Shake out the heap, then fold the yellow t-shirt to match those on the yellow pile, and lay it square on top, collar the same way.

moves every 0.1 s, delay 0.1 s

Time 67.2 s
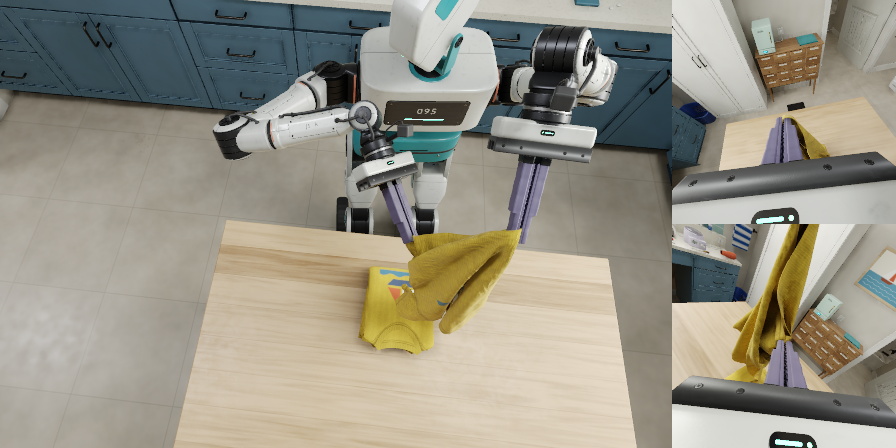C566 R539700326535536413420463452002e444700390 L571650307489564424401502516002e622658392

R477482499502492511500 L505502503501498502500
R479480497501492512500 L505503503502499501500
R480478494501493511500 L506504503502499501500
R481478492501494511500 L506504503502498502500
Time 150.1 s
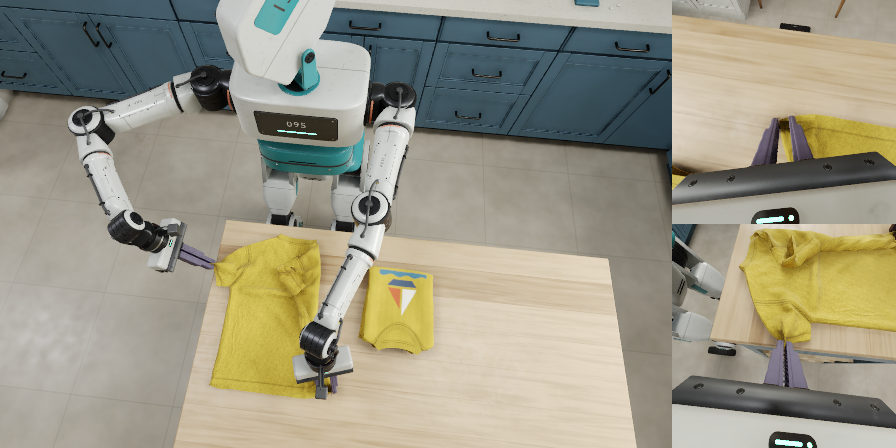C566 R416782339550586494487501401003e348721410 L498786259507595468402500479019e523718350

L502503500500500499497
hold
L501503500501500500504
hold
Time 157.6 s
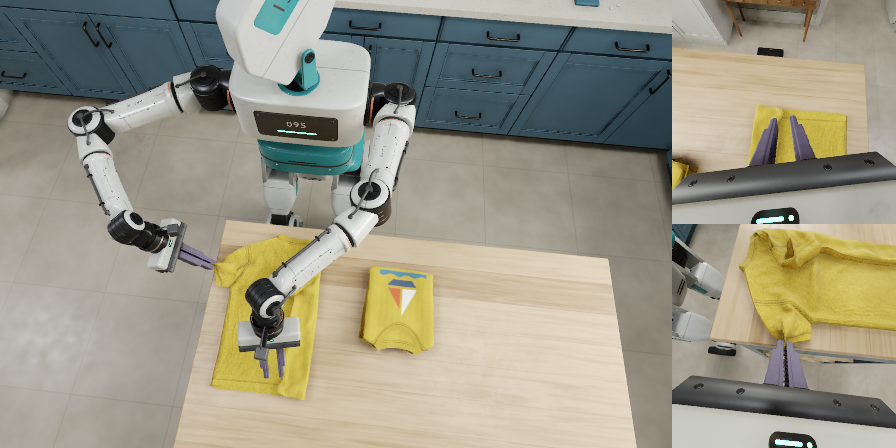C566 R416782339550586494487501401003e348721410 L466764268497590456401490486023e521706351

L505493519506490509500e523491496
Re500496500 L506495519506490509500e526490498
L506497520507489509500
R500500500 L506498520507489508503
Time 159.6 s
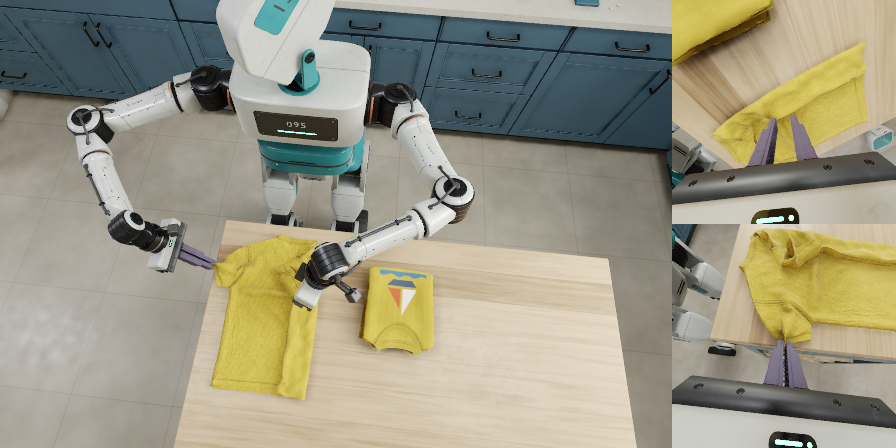C566 R416782339550586494487501401003e348720410 L482765314472596497462486409026e564705352

L511507527508488505500e528505511
L511507527508489505500e525504511
L509506522507492504500
L506505516505494503500
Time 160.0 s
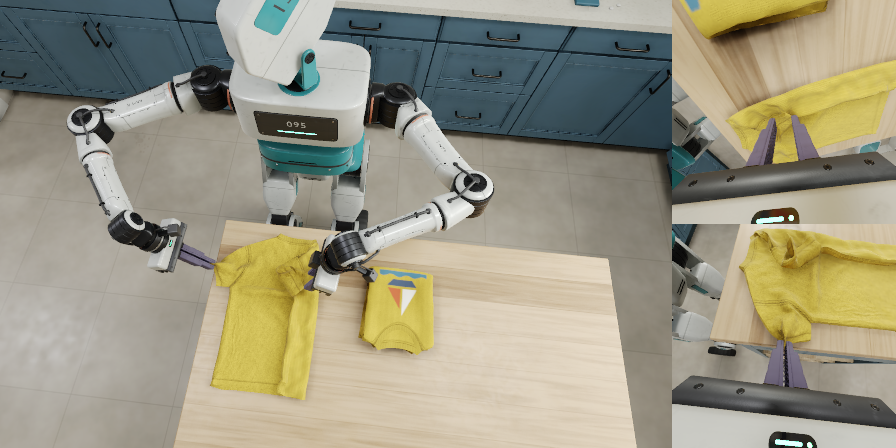C566 R416782339550586494487501401003e348720410 L486768325465594502479494402029e576707357

L503502508503497502500
L501500503
L500500500
hold
L500501500
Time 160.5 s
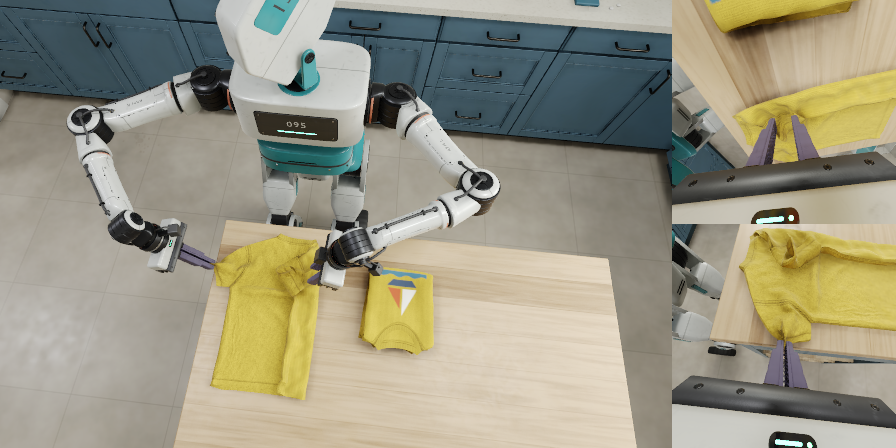C566 R416782339550586494487501401003e348720410 L487769329462593504483497401029e580709359

L500503501499499500500
L499505503498498500497
L498508505497497500500
L498511506496496501500
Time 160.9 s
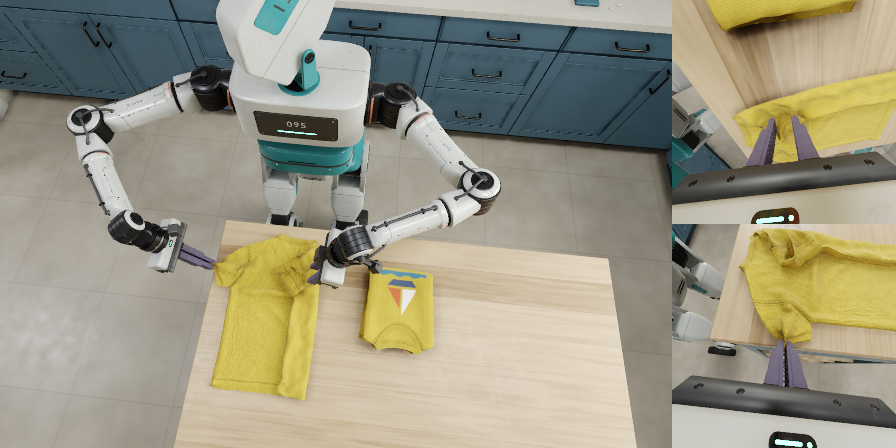C566 R416782339550586494487501401003e348720410 L487770329462593501485495401029e581709359

L498512506496495501500
L498512506495495501500
L497512506495494501500
L497510505495494501500
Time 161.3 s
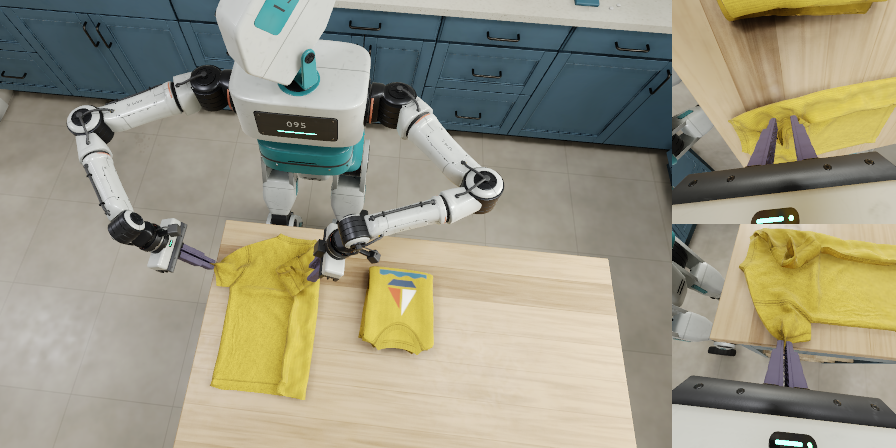C566 R416782339550586494487501401003e348720410 L486776332462592492493488401026e583711361

L498506503e501511500
L499502501499499500497e501524499
L500501500500500500497e499532500
L501500500500500500497e497532500
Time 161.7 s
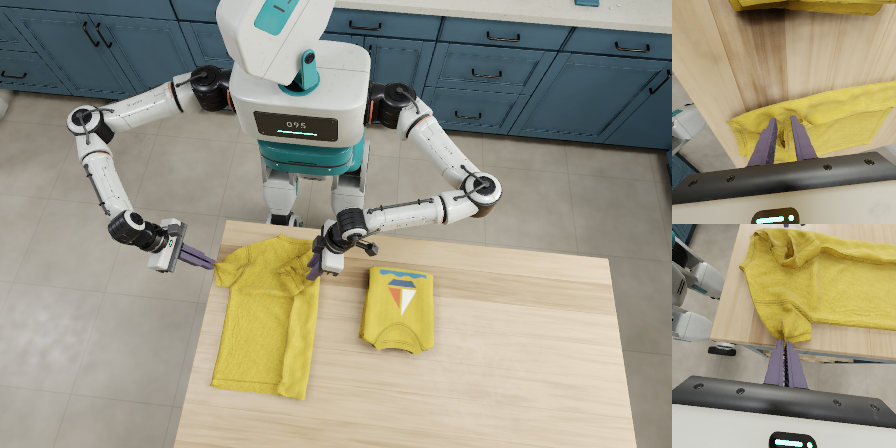C566 R416782339550586494487501401003e348720410 L485778333462591486497484401026e584716361

Le497531501
Le494531501
L499500500e493532502
Le491534503
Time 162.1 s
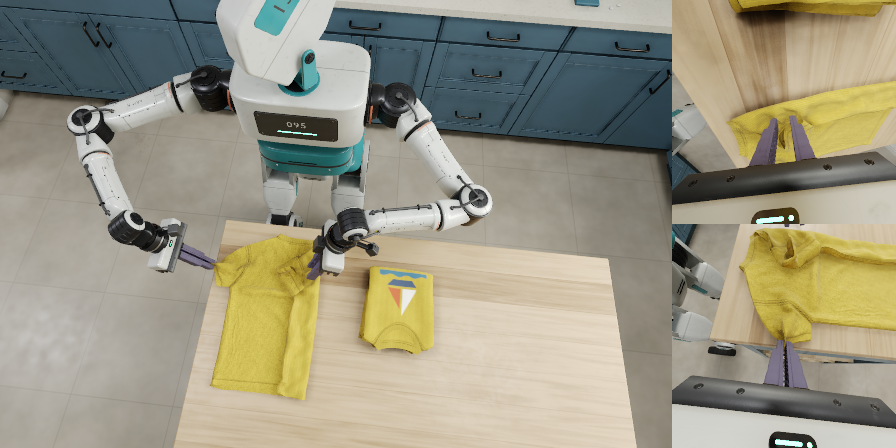C566 R416782339550586494487501401003e348720410 L485778333462591487497484401023e583730361

Le488533503
Le486532504
Le484532505
Le482532506
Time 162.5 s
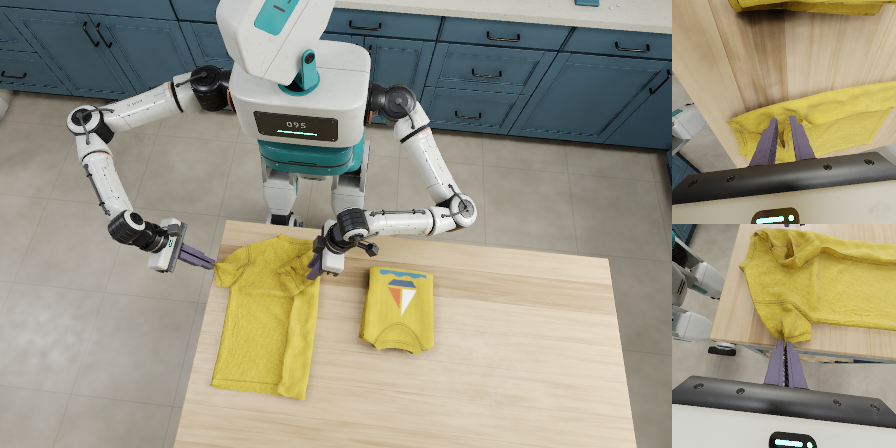C566 R416782339550586494487501401003e348720410 L485778333461591487497484401023e578745363

Le479531507
Le477530508
L498504501497498500500e485523508
L495509502495495500500e496515508
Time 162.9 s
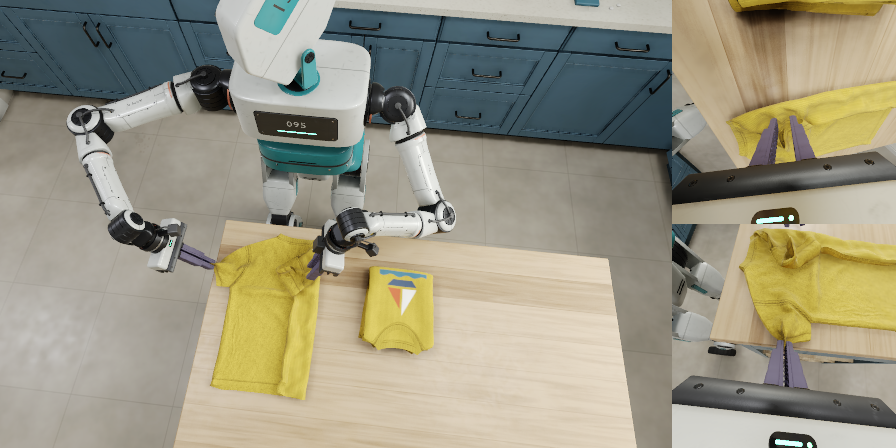C566 R416782339550586494487501401003e348720410 L485778333461591486497484401023e569758366

L493510500496495500500
L491509498498498500500
L489507496
L487503495
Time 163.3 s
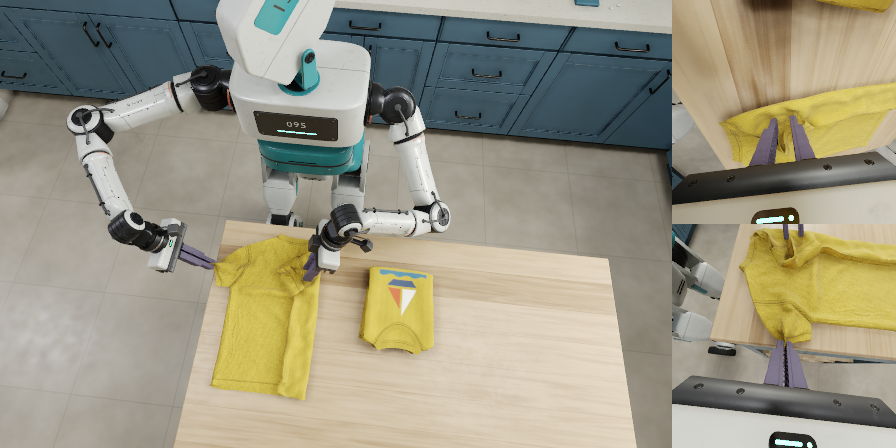C566 R416782339550587494487501401003e348720410 L482782333462590480502479402023e566763368

L486500495
L486500495
L486499495
L487498494
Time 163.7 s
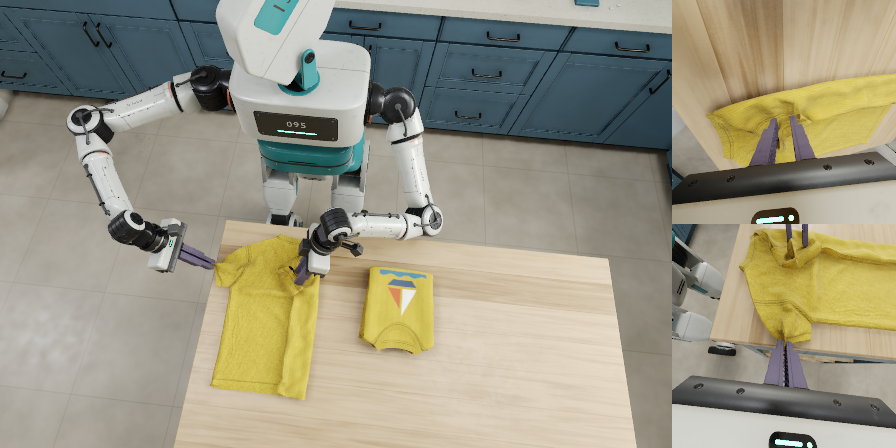C566 R416782339550587494487501401003e348720410 L476782331462590480502479402023e561763366

L487497494
L487496495
L487496495
L487496495
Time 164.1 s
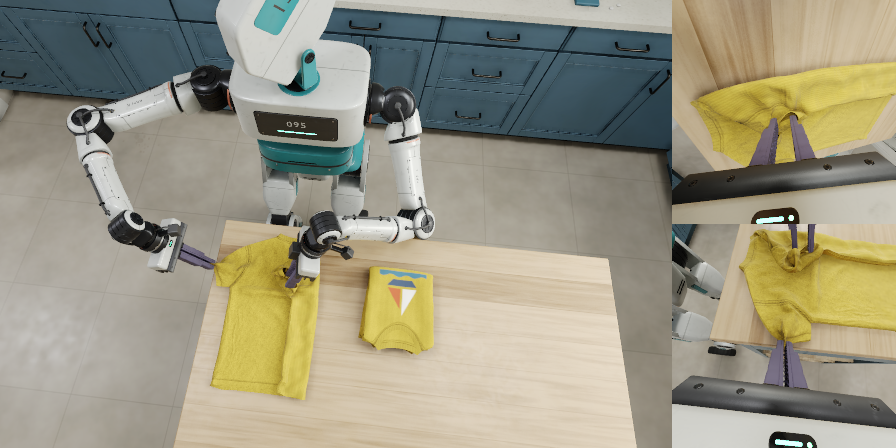C566 R416782339550587494487501401003e348720410 L470781328462590480502479402023e555761363

L487497495
L487500494
L487502494
L488504494
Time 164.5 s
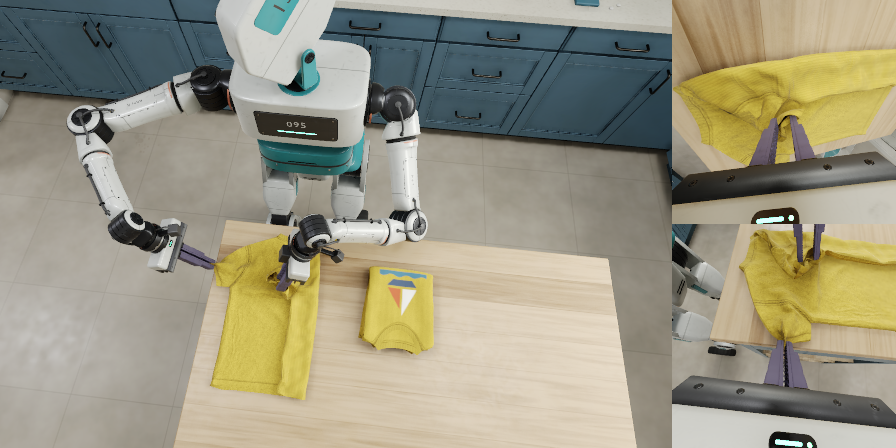C566 R416782339550587494487501401003e348720410 L464781326462590480502479402023e550760361

L487504495
L487503495
L487503494
L487503494
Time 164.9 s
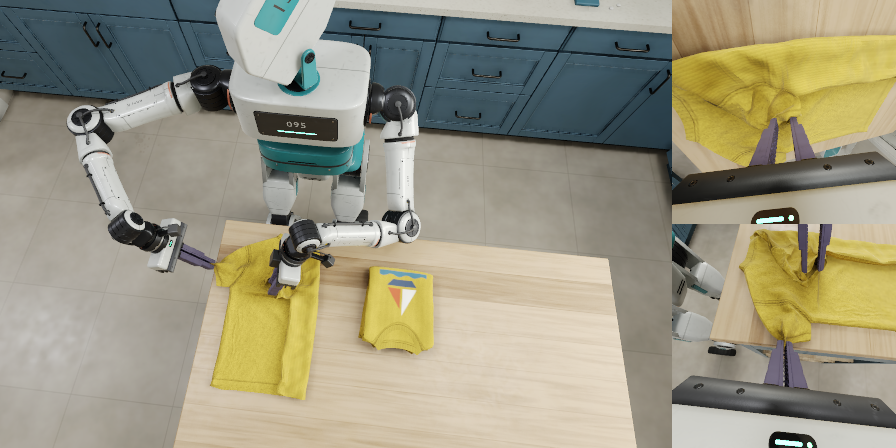C566 R416782339550587494487501401003e348720410 L459782324462590480502479402022e545759360

L487502495
L487501495
L488498495
L491493495
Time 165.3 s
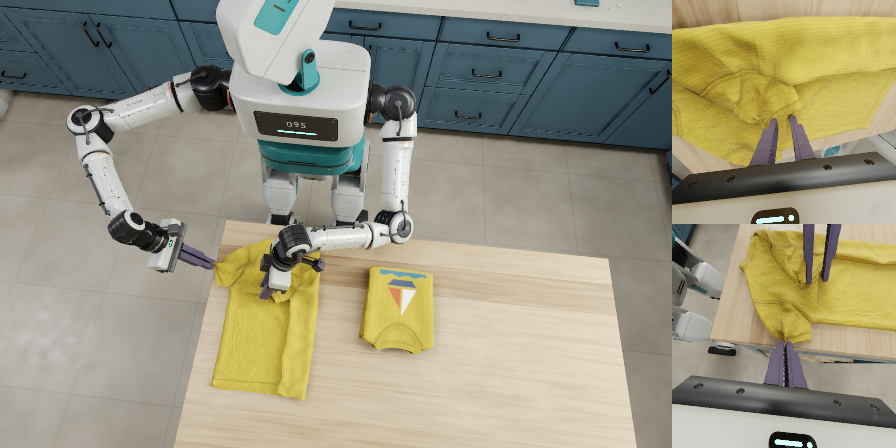C566 R416782339550587494487501401003e348720410 L453783321462590480502479402023e540758359

L494489497
L497487498
L498488499
L499491499
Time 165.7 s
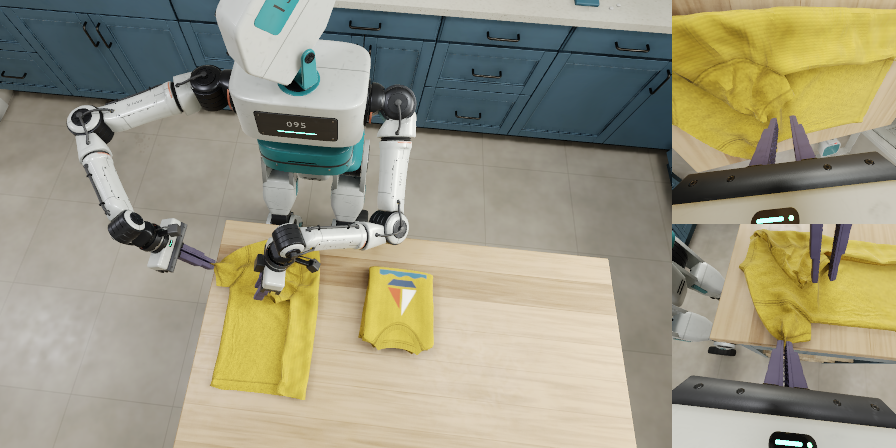C566 R416782339550586494487501401003e348720410 L451778319462590480502479402023e536755358

L500495499
L500498500
hold
hold
L504496500499503499500
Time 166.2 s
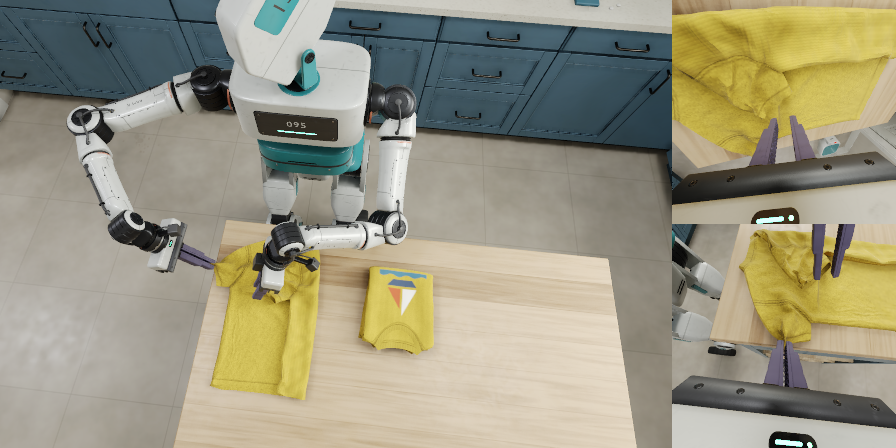C566 R416782339550586494487501401003e348720410 L450776319462590480502479402023e535754357

R500499500500500501500 L508492501498506498503
R500498500500500502500 L512488502498509497500
R501497500501500502500 L516485503498512496504
R501496500501500502500 L519484503498512496500
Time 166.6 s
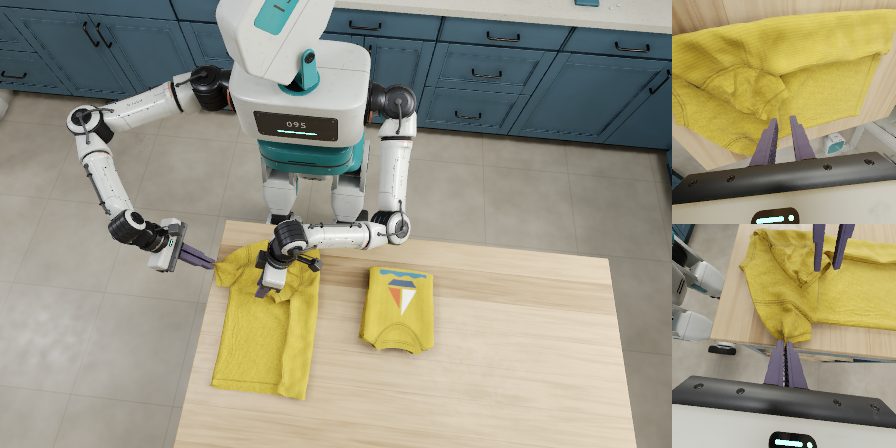C566 R416782339549587494487501401003e348720410 L453773320463591481493477403023e537752356

R501496500500500502500 L520486503497512496500
R501496500500500502500 L520487504497511496500e516488495
R501496500501500502500 L521488504498511496503e520483494
R501496499501500502500 L522489503498511496500e523481494
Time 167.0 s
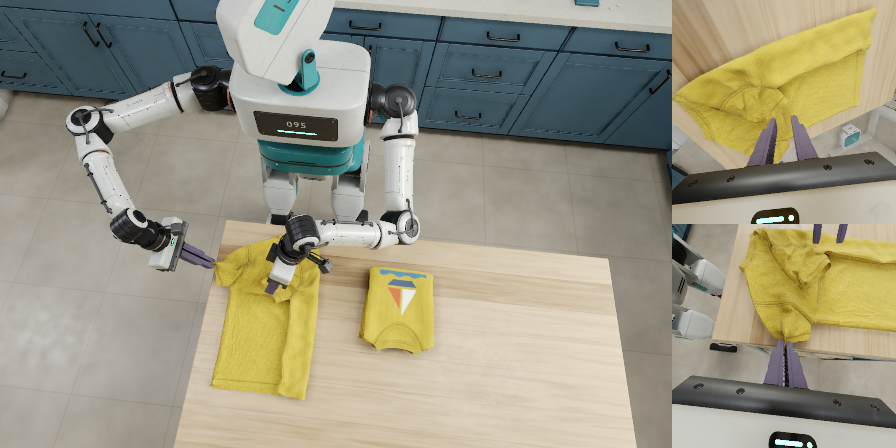C566 R416780339546589495487501401003e349719408 L462766321465592483475473407027e543747354

R501496499500499502500 L522489504498511496500e524480495
R501495500500500502500 L521490504498512497500e524480497
R501495500500500502500 L520491503497515497500e524481499
R502495500500500503500 L521492504497516497500e525483501
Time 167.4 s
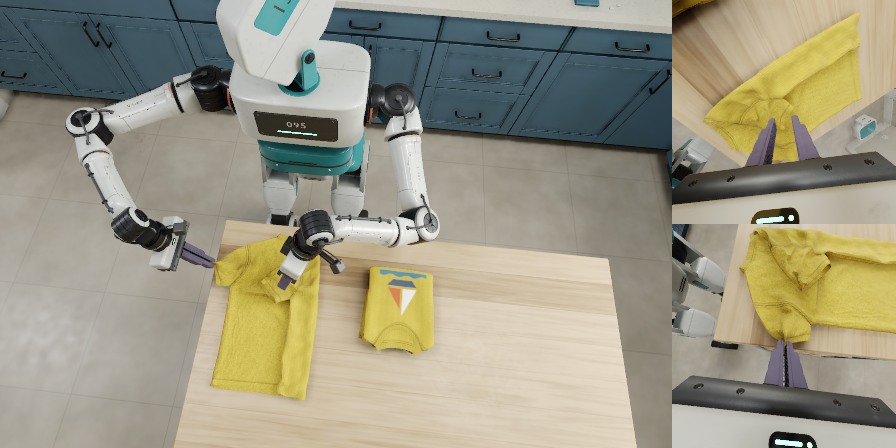C566 R417778339543590496487502401003e349718407 L472762323468593486457472414030e554739352

R503495500501500503500 L522492504497515497503e524483502
R503495500501500503500 L523491504497515497500e521486503
R503495500 L523492504497515497500e520487504
R503494500500500502500 L523493504497514497500e519490505
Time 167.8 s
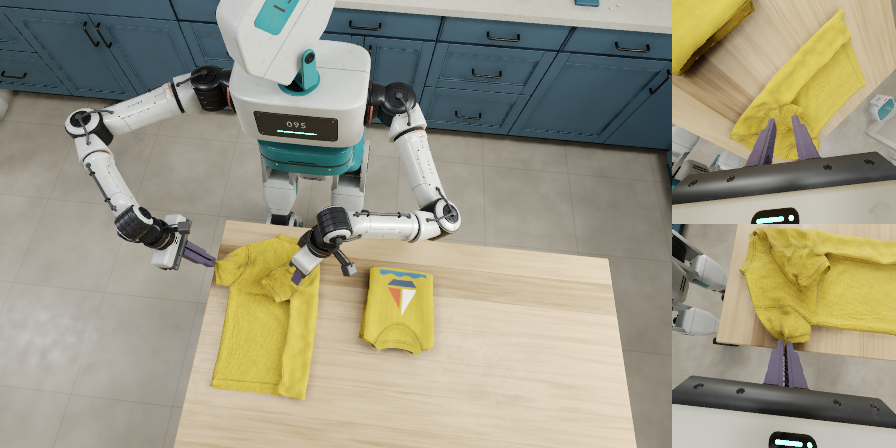C566 R418776339539592496487502401003e350717405 L481758325469594488437470428032e564732353

R503494500500500502500 L523493504498513498500e519490506
R504494499500500502500 L524493503498514498500e520490507
R504494499500500503500 L524494503497514497500e521488508
R504494500501500503500 L523495504497514497500
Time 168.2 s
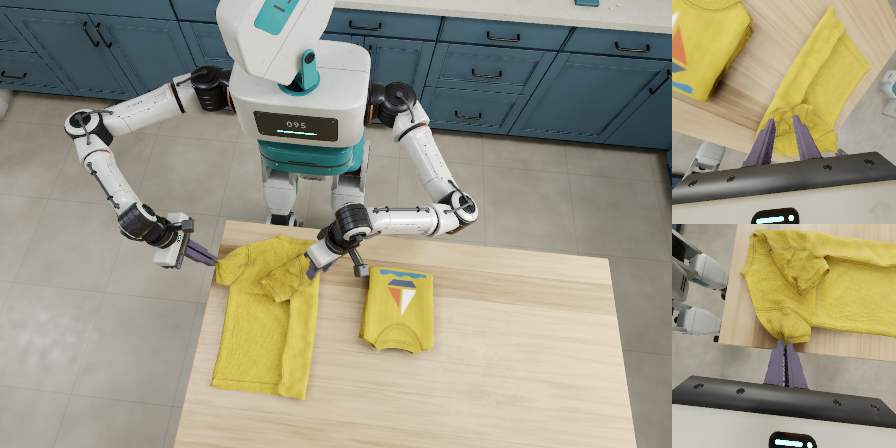C566 R419773339536593496487501401003e351715403 L492755327470595491422470445033e573727356

R504494500501500502500 L524495504497515497503
R505494499500500502500 L524496504497515497500e516493509
R505494499500500503500 L524498504497515497500e519490511
R506494499500499504500 L524499504497516498500e519493512
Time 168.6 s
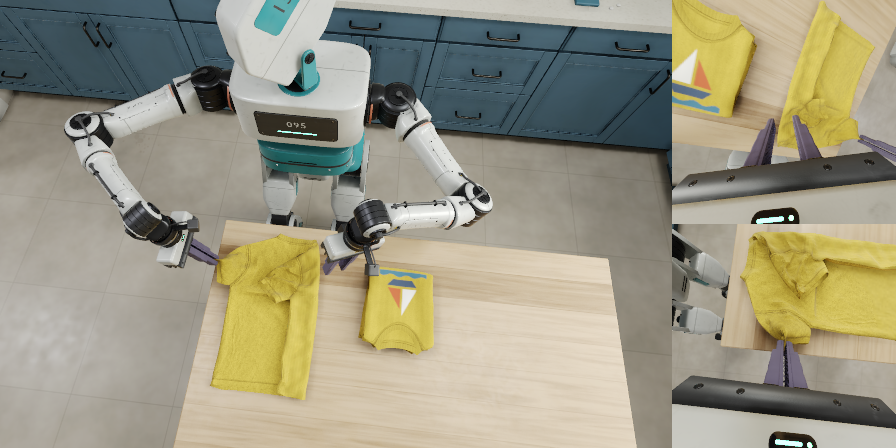C566 R421771339533594497486501401003e353713400 L502752329472596493411471466033e581724360

R506494499501500505500 L524500504498516499500
R507493499501500506500 L524500504498515499500
R508493499501500506500 L524501504498514499500
R509493499501500506500 L524501504498514499500
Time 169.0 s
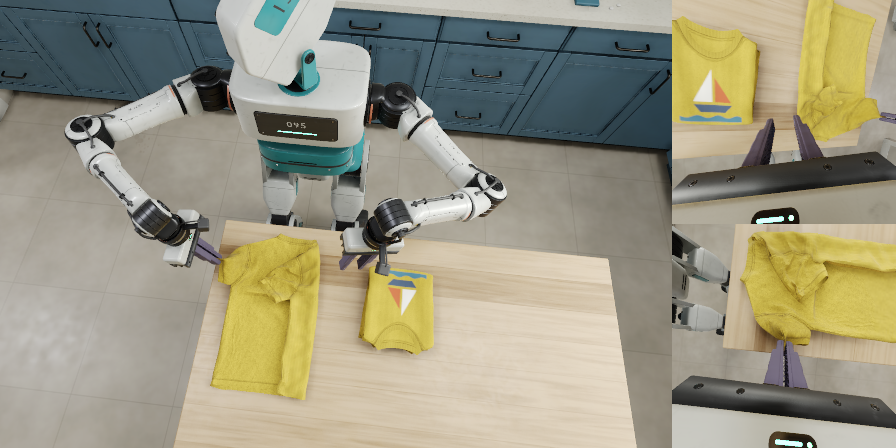C566 R424768338526597497487501401003e356711395 L513752330472596495405472489036e589723365

R510493499501500506500 L524500503498515499500
R511493499501500506500 L524500503498516499500
R511493499500500506500 L524500504498516499500
R512493499500500506500 L522500504498516499500
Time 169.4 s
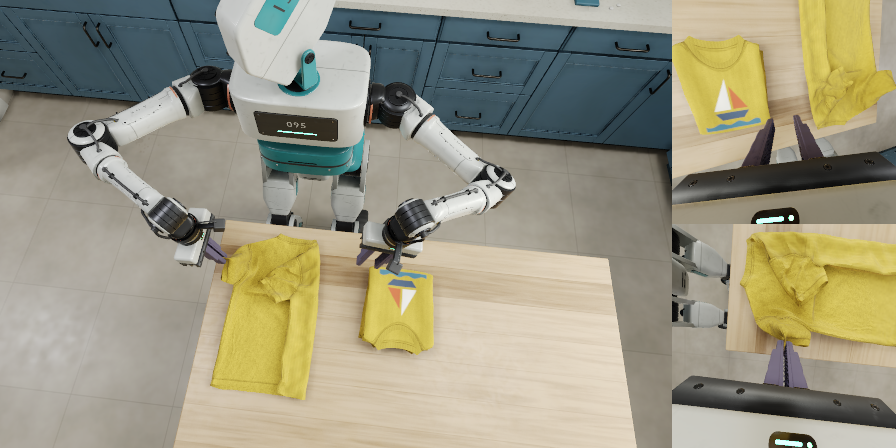C566 R428765338516599499486501401003e362707388 L523752332473596498404473512036e596723371

R512495499501500507500 L520500503497516499500
R511497498501500507500 L519501502497516499500
R511498499501499507500 L517500502497517500500
R512499499501498508500 L516500503497517500500
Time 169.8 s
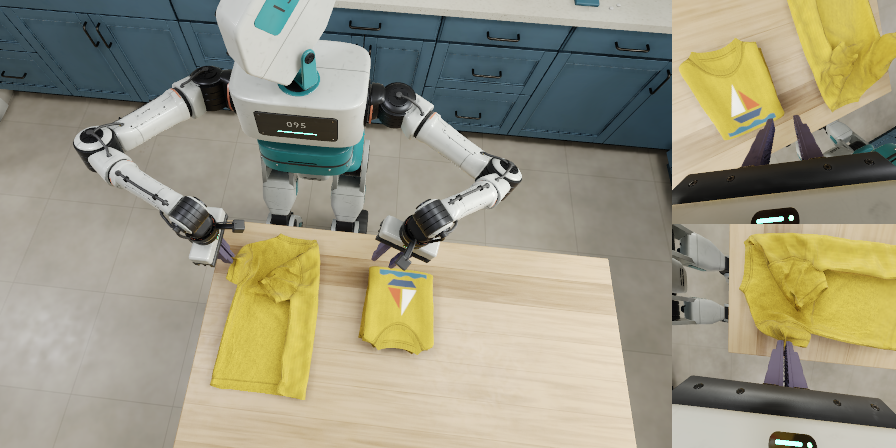C566 R433762337506600500486500401003e369703382 L533752334474596501410475536036e600724376

R513500498501498509500 L517500503496516500500
R514500499501497509500e526489484 L517500502496516500500
R514500499501497509500 L515500502496516500500
R514501499501497509500 L512500502496516500500
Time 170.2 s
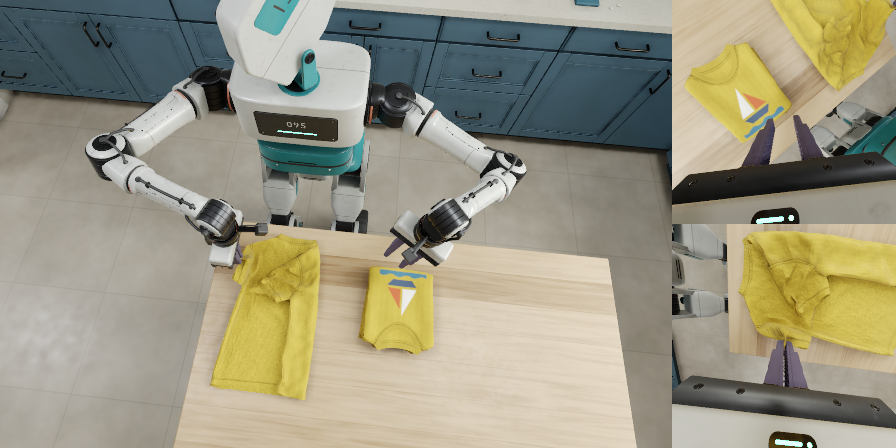C566 R439762337493600501490500401003e379700375 L540752335474596502423477559036e603723381

R515502498501497509500 L510500501496516500500
R516502497500497509500 L508500500496514500500
R518504497499497508500 L507501500496512500500
R520507498499497508500 L506501500497511500500
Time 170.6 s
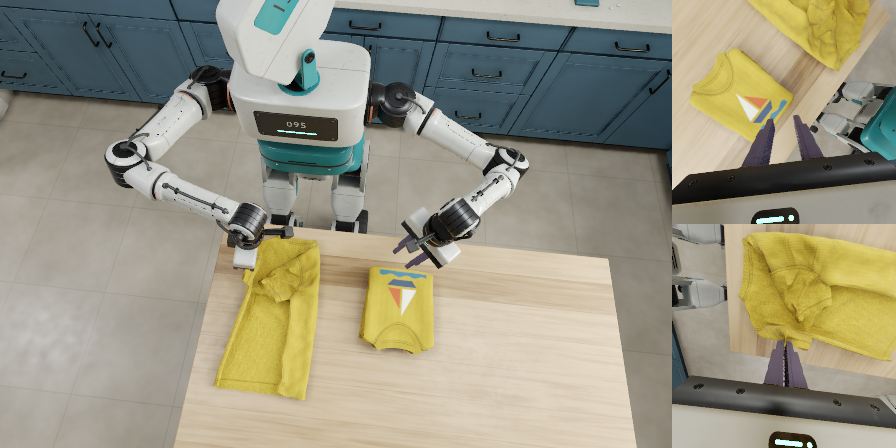C566 R446763336479598502494500400003e393697368 L544752335474597503439481577036e605723383

R520509498499497508500 L505500499497510500500
R520510497498497508500e534494494 L503500499498509501500
R520511497498497507500e535490497 L502500500498509501500
R519510497498497506500e534495497 L501499500498509500500
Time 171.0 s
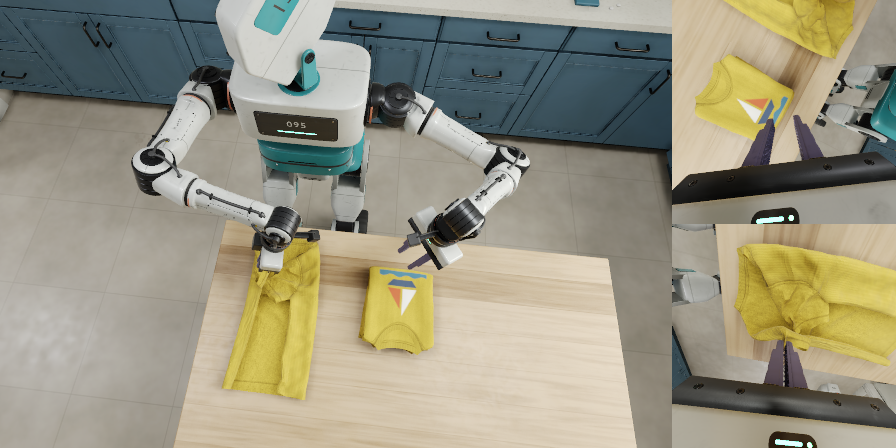C566 R454767335467594499498498400003e408696364 L547753335474596503452485586036e606724385

R519510497499498505500 L501499500498507500500
R520511497499498505500 L500500500498506500500
R520511498499498505500 L500501500498506500500
R516509498499498504500 L500500500498505500500
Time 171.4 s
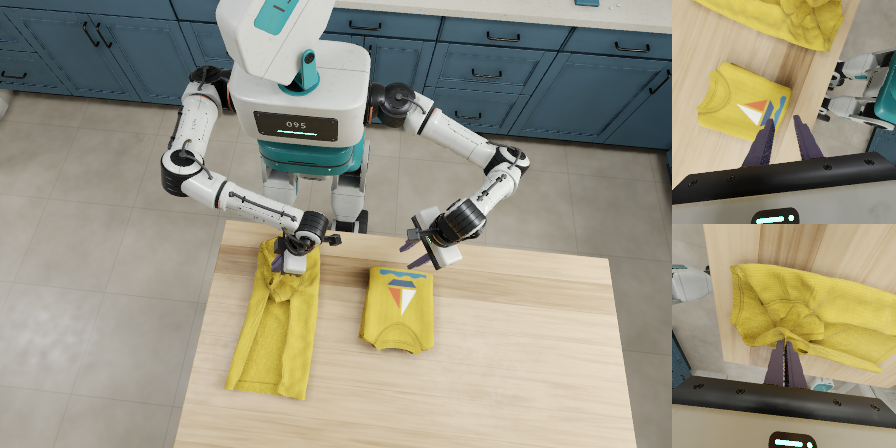C566 R463771334458591496502496400003e422697363 L547752335474596503463487592036e606724385

R511506499 L500500500499504500500
R505503500500499501500
hold
L500500500500500500500
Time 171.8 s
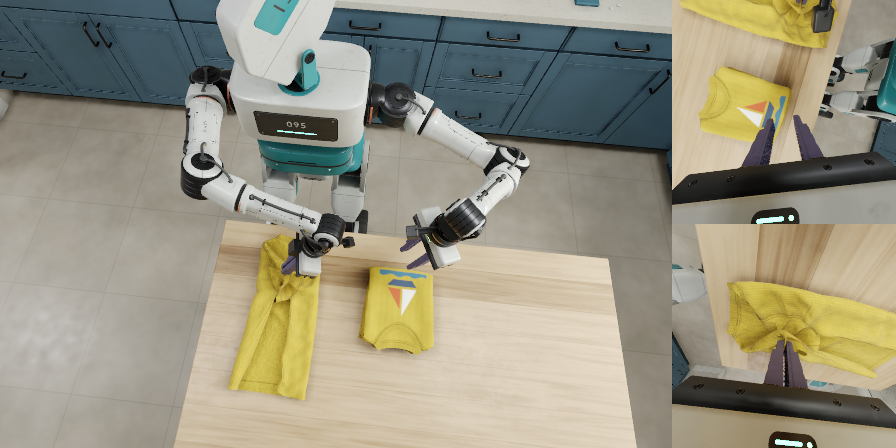C566 R468774334454589494504496400003e430699363 L547752335474597502468489594036e606724385

hold
R501500499
R502500499
R503501499
R505501499
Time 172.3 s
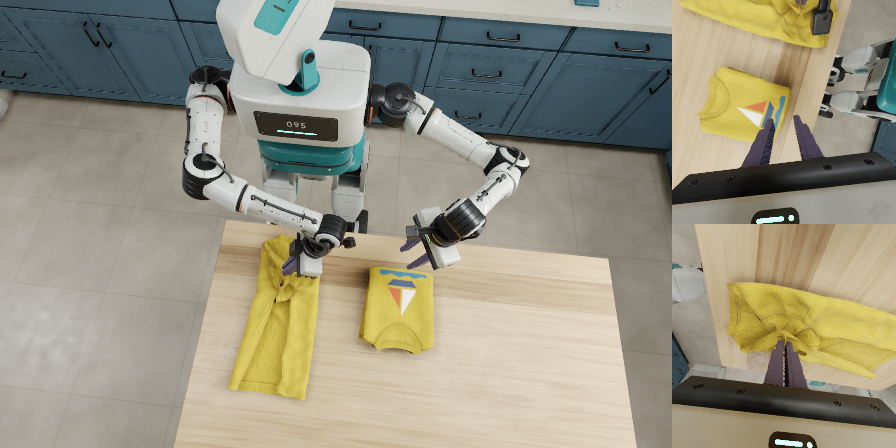C566 R469774333454589494504496400003e431700363 L547752335474597503468489594036e606724385

R506502498500501500500
R507502498
R507502498501500500500
R507502498501500500500
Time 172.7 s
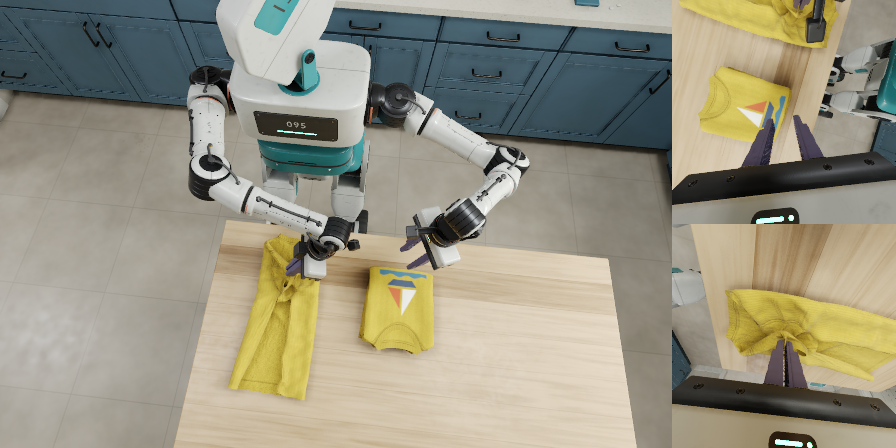C566 R471775333454589495503496400003e433701363 L547752335474597502468489594036e606724385

R507503498
R506503498
R506503498501500500500
R505503498
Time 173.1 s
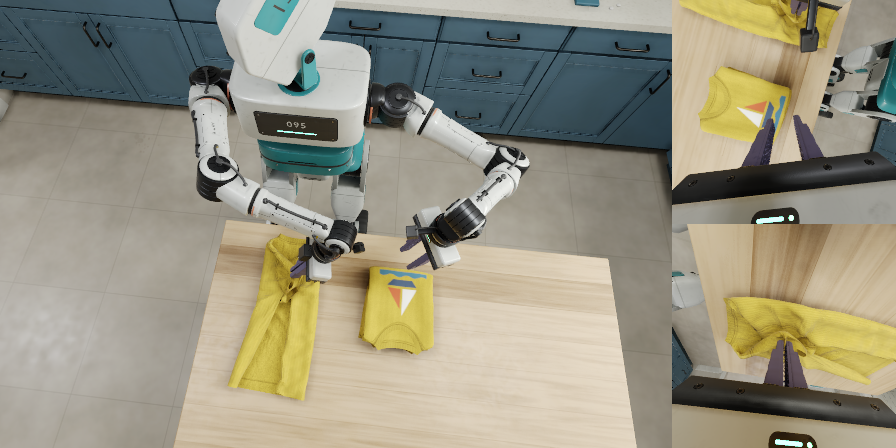C566 R474776332454589496503497400003e437703364 L547752335474597502468489594036e606724384

R504502498
R502501499
hold
hold
hold
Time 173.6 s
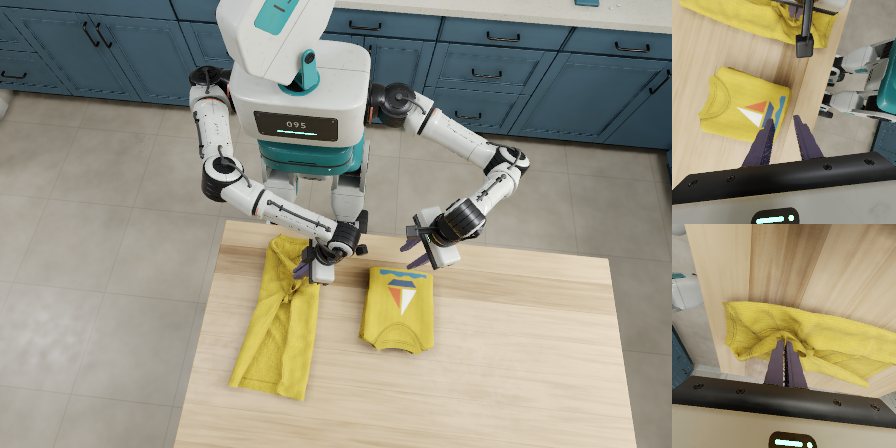C566 R476777331454589497503498400003e440704364 L547752335474597502468489594036e606724384

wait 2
R499498500
R497496501
R495495502501501499500
R494494502
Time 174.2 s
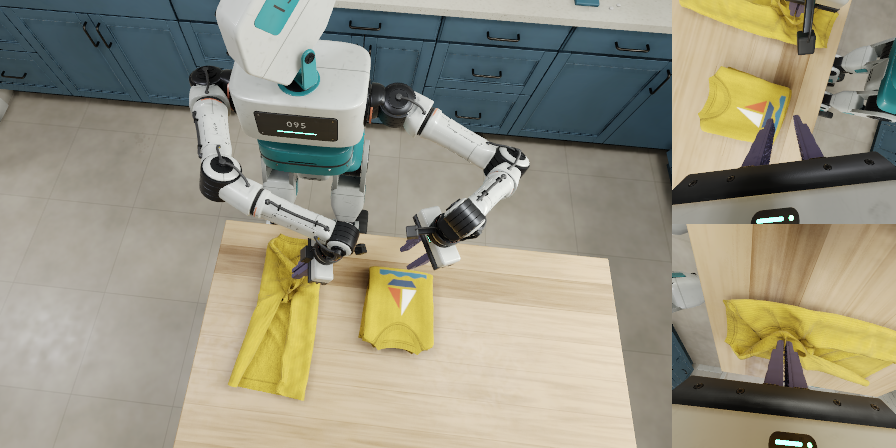C566 R475776332454589497503498400003e439703364 L547752335474597502468489594036e606724385

R493494501
R492495501e494492500
R491497502501500502500
R490498502
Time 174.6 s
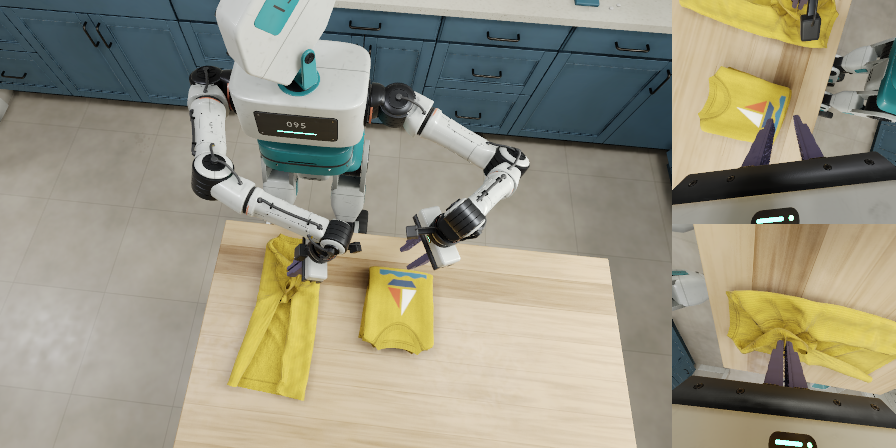C566 R472774332455589498502499400003e435701364 L547752335474597503468489594036e606724385

R490499502500500503500
R490499502500500503500
R492500501
R495500500500500501500
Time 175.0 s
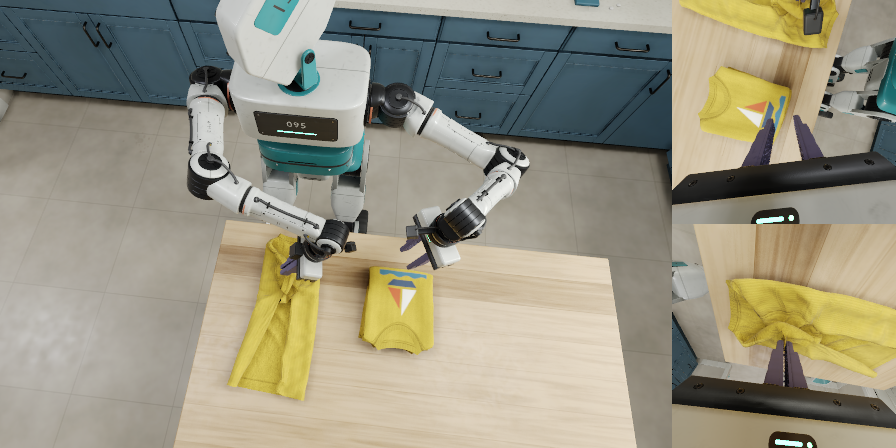C566 R467773333451587499502499400003e433700364 L547752335474597502468489594036e606724385

R497500500500500501500
hold
hold
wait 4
R503503500500499500512
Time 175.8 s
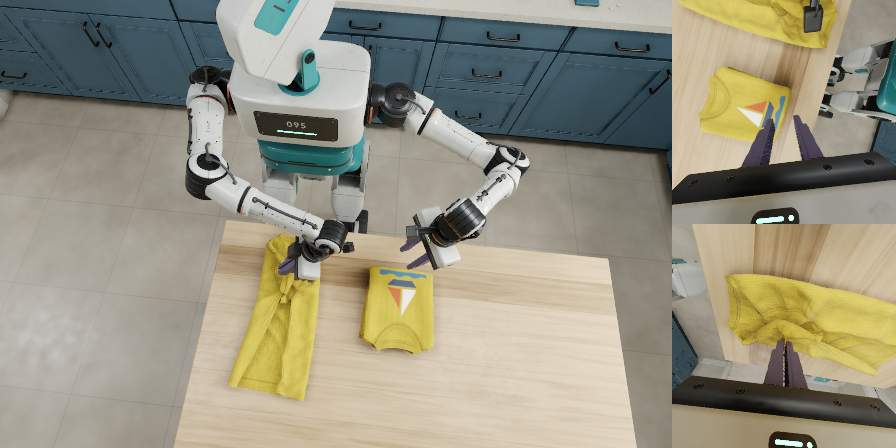C566 R466773333450587499502499400003e432700363 L547752335474597502468489594036e606724384

R505505500500499499522
R505504500
R504502499500500498500
R503501499500500497500
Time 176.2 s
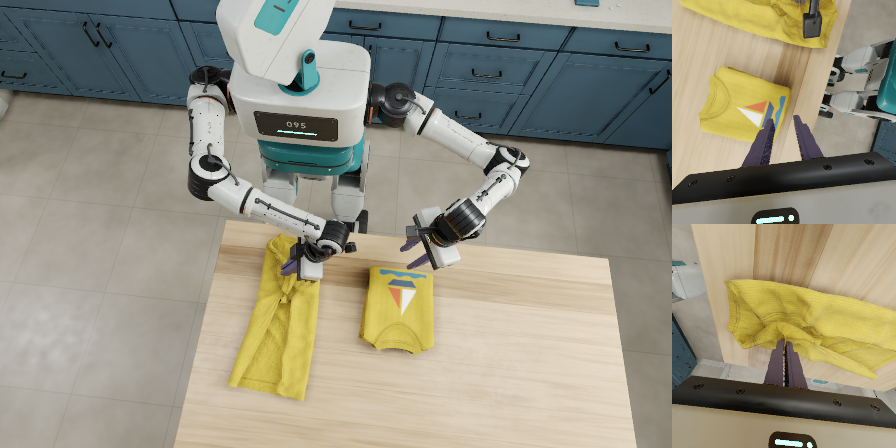C566 R468775333451587498502499400011e433701363 L547752335474597502468489594036e606724384

R502499500499500497500
R503495500499500497500
R504490499499500496500
R505485499500500493500
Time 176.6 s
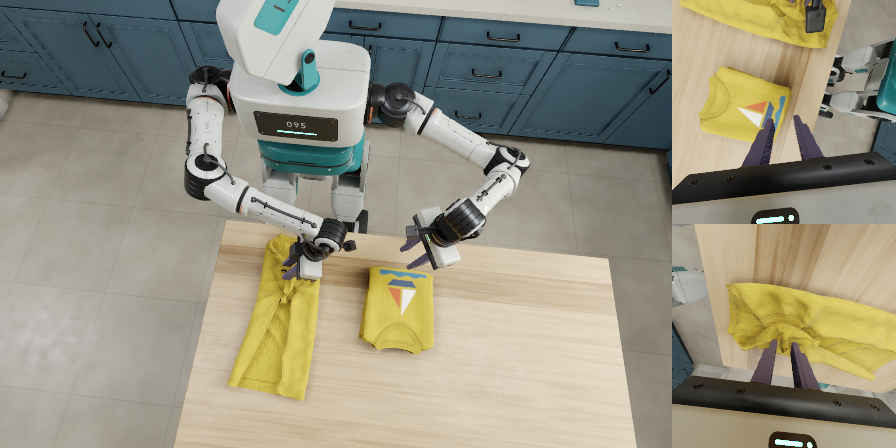C566 R469773333455590497502498400025e431700363 L547752335474597502468489594036e606724384

R505483500500500492500
R503489500499500495500
hold
R501500500
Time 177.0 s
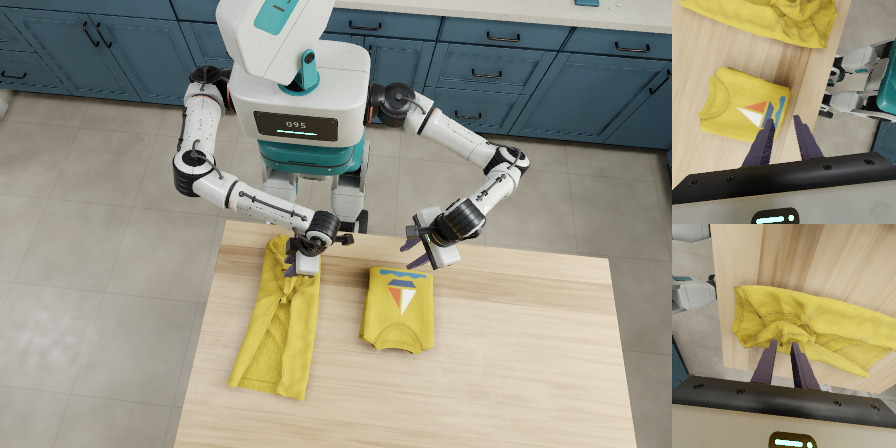C566 R471768333463593496502497400025e427697364 L547752335474597502468489594036e606724385

hold
R499500500
R498498500499501497500
R496496500498502493500
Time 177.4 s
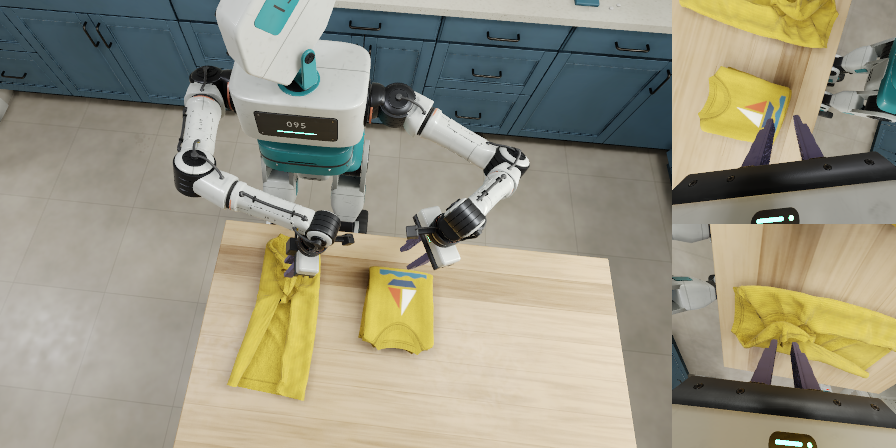C566 R471768333464593496502497400025e427697364 L547752335474597503468489594036e606724385

R492494501496503490500e467493502 L499500500
R490493502495503487500e459493504
R489494503495503485500e455494507
R489496502495504485500
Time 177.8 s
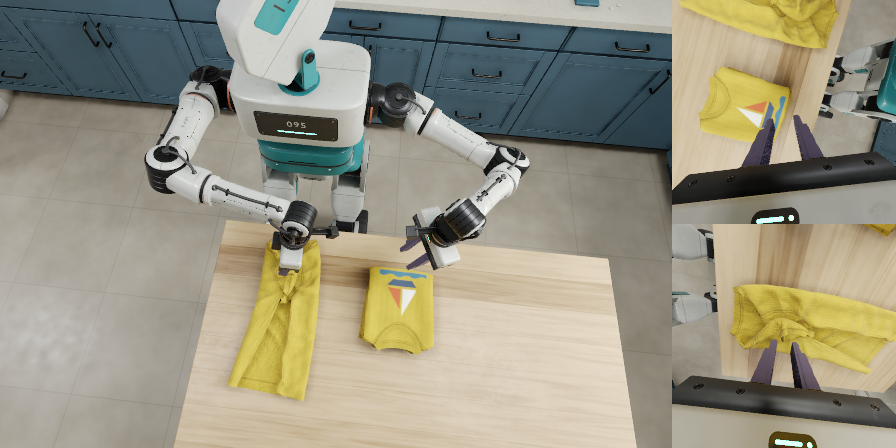C566 R467765333480598491497491400025e413694364 L547753335474597502468489594036e606724384

R489498502496505486500
R489500503497505486497
R490501503497505486500
R490502503497506486500
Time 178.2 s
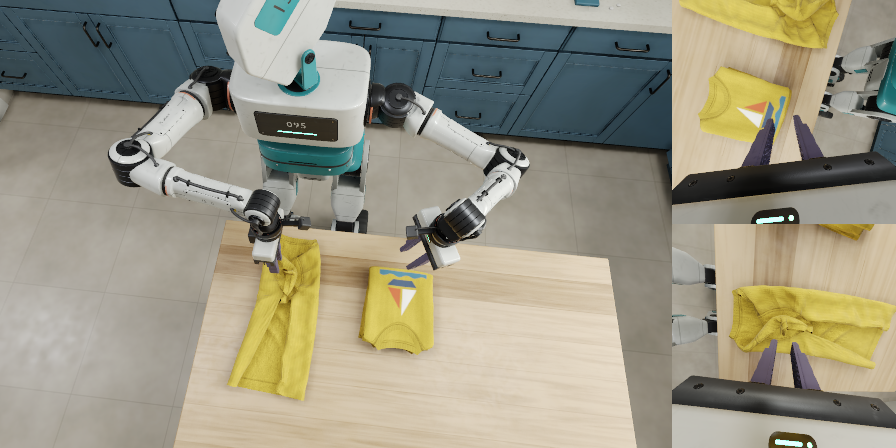C566 R463764334501599486487486402025e394695369 L547753335474596503468489594036e606724384

R489504503497506486500
R489505503498506486500
R489506503498506485500
R489507503497506486500
